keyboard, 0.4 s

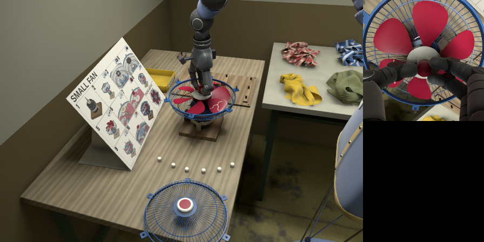R 49 612 950, 0 100 0, -31 0 95, 17, tips 0 -21 158, 15 19 160, -15 18 160. Base. Camera 782, -3 62 78, 100 4 0

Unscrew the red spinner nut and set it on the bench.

> r3 w1 q23 x15
